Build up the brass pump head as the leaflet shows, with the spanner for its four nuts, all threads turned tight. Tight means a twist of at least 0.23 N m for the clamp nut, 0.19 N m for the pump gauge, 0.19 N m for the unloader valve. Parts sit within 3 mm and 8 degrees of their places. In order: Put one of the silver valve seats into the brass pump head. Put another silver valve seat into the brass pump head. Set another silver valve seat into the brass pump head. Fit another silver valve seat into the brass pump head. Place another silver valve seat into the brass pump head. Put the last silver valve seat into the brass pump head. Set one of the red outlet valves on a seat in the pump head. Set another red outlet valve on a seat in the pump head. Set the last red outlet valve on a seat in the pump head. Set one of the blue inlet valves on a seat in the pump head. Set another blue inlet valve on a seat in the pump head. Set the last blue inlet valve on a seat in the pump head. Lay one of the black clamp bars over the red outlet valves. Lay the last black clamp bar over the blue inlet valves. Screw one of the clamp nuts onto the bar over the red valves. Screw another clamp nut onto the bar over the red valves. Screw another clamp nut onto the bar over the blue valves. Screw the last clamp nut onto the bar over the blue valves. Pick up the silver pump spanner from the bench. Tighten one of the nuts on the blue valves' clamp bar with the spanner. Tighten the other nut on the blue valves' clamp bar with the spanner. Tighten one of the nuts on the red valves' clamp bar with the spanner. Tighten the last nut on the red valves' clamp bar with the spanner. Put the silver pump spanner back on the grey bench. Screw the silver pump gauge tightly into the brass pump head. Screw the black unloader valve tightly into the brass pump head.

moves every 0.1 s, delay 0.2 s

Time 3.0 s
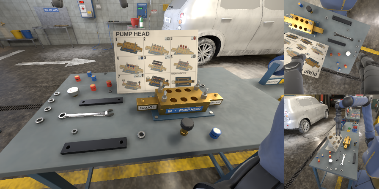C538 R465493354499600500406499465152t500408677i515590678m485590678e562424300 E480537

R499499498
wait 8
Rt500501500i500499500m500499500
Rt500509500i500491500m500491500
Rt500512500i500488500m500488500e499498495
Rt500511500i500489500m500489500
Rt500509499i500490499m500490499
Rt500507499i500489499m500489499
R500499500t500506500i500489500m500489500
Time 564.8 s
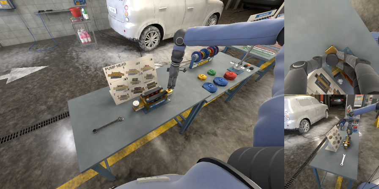C547 R558646418501600500470500404027t500474676i515523678m485524678e642531356 E485546

R499498498501550500500
R499498498500549500500
R499498498500549500500e502508500
R499498498500550500500
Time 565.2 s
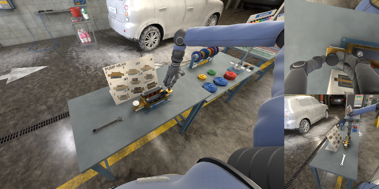C547 R558646417500600500415500448027t500474676i515523678m485524678e642533356 E485546

R499498498501550500500e501506500
R499498498501550500500
R498497498500550500500e501505500
R498497499500550500500
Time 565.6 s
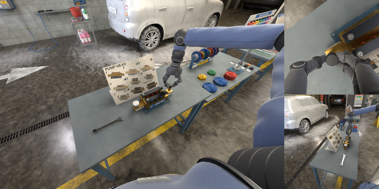C547 R558646417500600500401500516027t500474676i515523678m485524678e643536356 E485546

R498498499500550500500e501504500
R498498498501550500500
R498497498500550500500
R498498499500548500500e501502500
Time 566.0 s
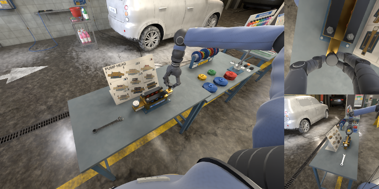C547 R558646417500600500436500577027t500473676i515523678m485524678e643538356 E485546

R498498499500543500500e497487501
R498498498500535500500t500510497i500492497m500493498e496477500
R499498499500520500500t500502500i500498500m500498500e496480500
Rt500499500i500501500m500501500
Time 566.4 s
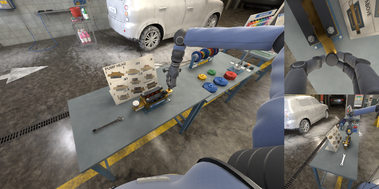C547 R557646417500600500499500600027t500474676i515523678m485524678e643537356 E485546

Rt500498500i500502500m500502500
Rt500497499i500503499m500503499
Rt500495500i500507500m500505500
R499498498t500495500i500507500m500505500
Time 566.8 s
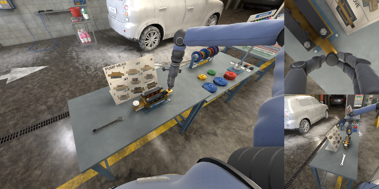C547 R557646417500600500516500599031t500472677i515524679m485526678e642531356 E485546

Rt500498500i500505500
Ri500502500
hold
hold
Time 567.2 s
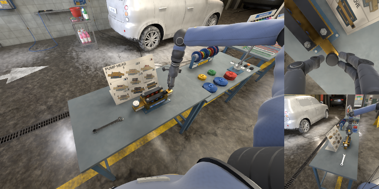C547 R557646417500600500516500599042t500467676i515531678m485531678e642531356 E485546

R500499499500486500500e499497500
R500499499500470500500
R500498498500459500500
R500497498500453500500e499495500
R500498499501451500500
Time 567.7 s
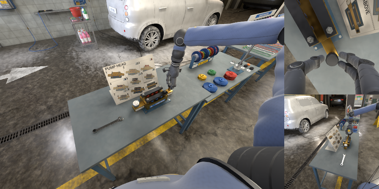C547 R558646417500600500489500599042t500467676i515531678m485531678e641530356 E485546

R500498499501450500500
R500499499500450499500e497495501
R500498500500450499500
R499498500500450500500e496493501
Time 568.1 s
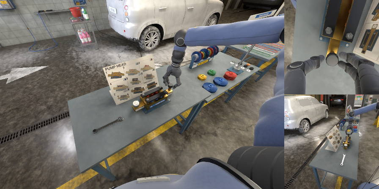C547 R558646417500600500427499568042t500467676i515531678m485531678e642528356 E485546

R500499499500450500500
R500498499500450500500e497494501
R500498499500450499500
R499498500500450499500e495493502
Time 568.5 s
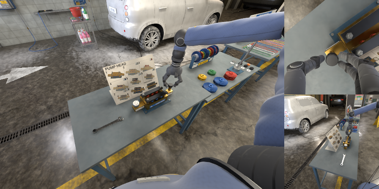C547 R558646417500600500400500503042t500467676i515531678m485531678e640525356 E485546

R499499499500451500500
R499498500500451500500e497492500
R499498499500450500500
R498498499500450500500
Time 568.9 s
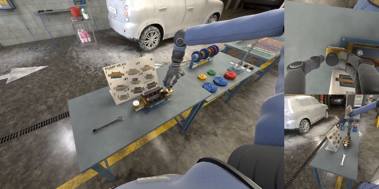C547 R558646417500600500422500437042t500467676i515531678m485531678e639522356 E485546

R498498499500450500500e496493501
R499498500500450500500
R499498499500450499500
R499499498500450500500e495493501
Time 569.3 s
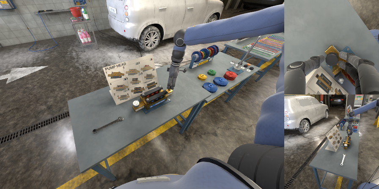C547 R558646418500600500484500401042t500467676i515531678m485531678e637518356 E485546

R498498498501450500500
R498498499501450500500e496491500
R498498498500450500500
R499498498500449500500e492491502
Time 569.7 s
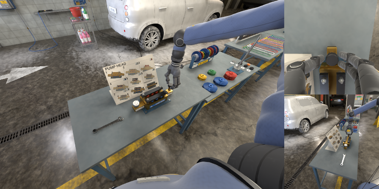C547 R558646417500600500553500415042t500467676i515531678m485531678e635514356 E485546

R499498498500449500500
R499499498500448500500
R499498498500448500500e493490501
R499498498500448500500
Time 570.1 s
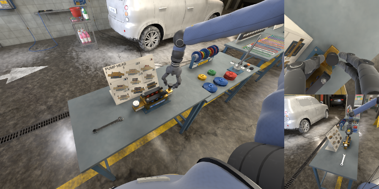C547 R557646417500600500596500472042t500467676i515531678m485531678e633509356 E485546

R499498498500448500500
R499499498500451500500t500505500i500494500m500495500e498499501
R500498498500458500500e508513500
R500498498500470500500m500495500e512523501
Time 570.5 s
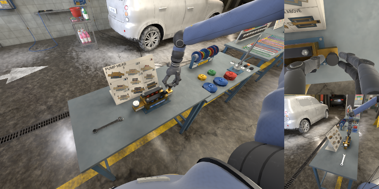C547 R557646417500600500589500545042t500467676i515531678m485531678e630505356 E485546

R500499498500485500500t500504500i500494500m500495500
Rt500504500i500498500m500501500
Rt500501500m500499500
R499498499500508499500t500505498i500495498m500496499e503511502
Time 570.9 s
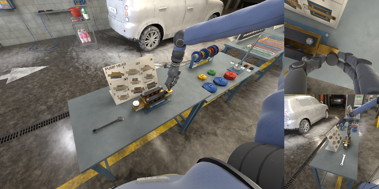C547 R557646417500600500568500573031t500472677i515526679m485526678e633510356 E485546

R499499499500522500500t500510496i500490496m500490497
R499499500501535500500t500514495i500487495m500488496
R500498500501544500500
R499498499500549500500i500488497e504511501
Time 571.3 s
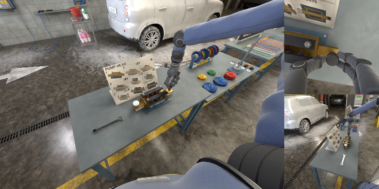C547 R557646417500600500581500558028t500474676i515525678m485525678e634513356 E485546

R499498500500550500500
R499498500500550500500
R500498499501550500500e504510500
R500498499500550500500
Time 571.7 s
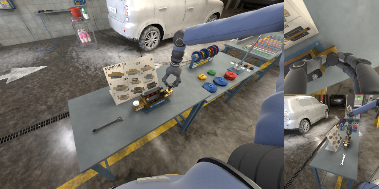C547 R557646417500600500600500493028t500474676i515524678m485525677e636517356 E485546

R500498499500550500500
R500498499500550500500e503510501
R500498499500550500500
R500498499500550500500
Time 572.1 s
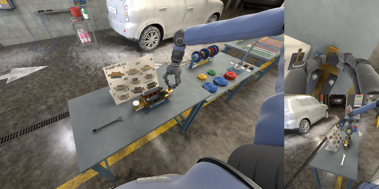C547 R557646417500600500571500429028t500474676i515524678m485524677e638521356 E485546

R500498498500550500500e503509500
R500498498500550500500
R500498498500550500500
R500498498500550500500e502507500
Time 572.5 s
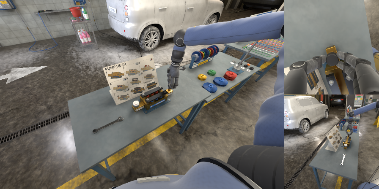C547 R558646418500600500507500400028t500474676i515524678m485524677e639524356 E485546

R500498498500550500500
R500498497500550500500
R500498497500550500500e503510500
R500498497500550500500
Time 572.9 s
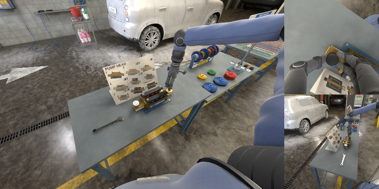C547 R558646417500600500439500421028t500474676i515524678m485524677e640526356 E485546

R499498497500550500500e502507500
R499498497500550500500
R499498497500550500500
R499498497500550500500e502508500
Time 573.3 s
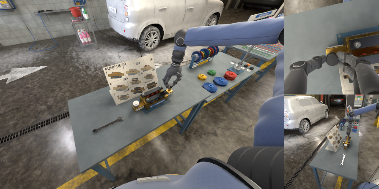C547 R558646417500600500402500480028t500474676i515524678m485524677e642530356 E485546

R499498497500550500500
R498498498500550500500e500505501
R498498498500550500500
R498498498501550500500
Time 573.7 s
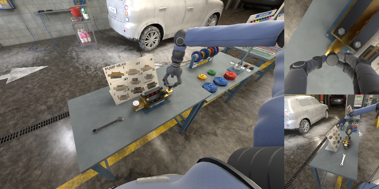C547 R558647417500600500413500550028t500474676i515524678m485524677e642532356 E485546

R498498498501550500500e501506500
R498498498500550500500
R498498499500546500500e498496501
R498498499500540500500t500512496i500490497m500491498e499492500
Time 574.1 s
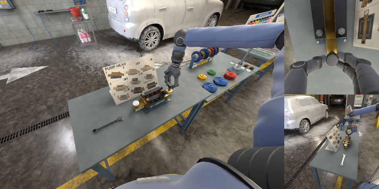C547 R558646417500600500467500595028t500474676i515524678m485524677e643535356 E485546

R498498499501527500500t500506498i500495498m500496499
Rt500499500i500501500m500501500
R499498499500502500500t500498500i500502500m500502500
Rt500497500i500503500m500503500
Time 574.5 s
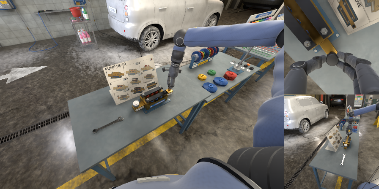C547 R558647417500600500516499599028t500474676i515525678m485525678e642533356 E485546

Rt500496500i500504500m500504500
hold
Ri500504500
hold
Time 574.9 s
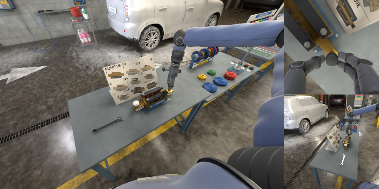C547 R557646417500600500516500599036t500470676i515528678m485528678e642533356 E485546

Rt500499500m500501500
Rm500501500
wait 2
R500498498500486500500
R500498498500471500500e499497500
R500498498500459500500
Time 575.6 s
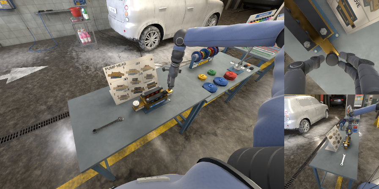C547 R557646417500600500514500599041t500468676i515531678m485530678e642533356 E485546

R499498499500453500500e499495500
R500498499500451500500
R500498499500450500500e497495501
R500498499500450500500
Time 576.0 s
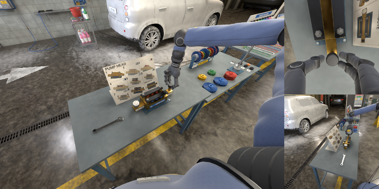C547 R558647417500600500455500590041t500468676i515531678m485531678e642531356 E485546

R500498500500450500500e497494501
R500499499500450499500
R499498499501450500500
R499498499500450500500e498494500
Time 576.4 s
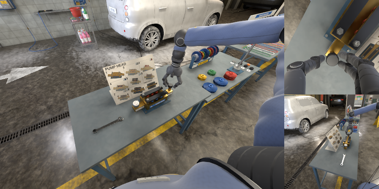C547 R558647417500600500408500538041t500468676i515531678m485531678e641528356 E485546

R500498500500450500500
R499498500500450499500
R499499500500451500500e497494501
R498498500500451500500
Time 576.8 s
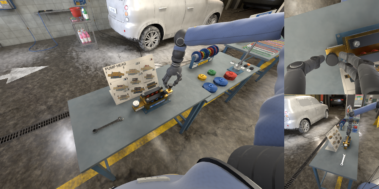C547 R558646417500600500405500468041t500468676i515531678m485531678e640525356 E485546

R499498499500450500500
R499499498500450500500e496494501
R499498499500450500500
R498497499501450500500
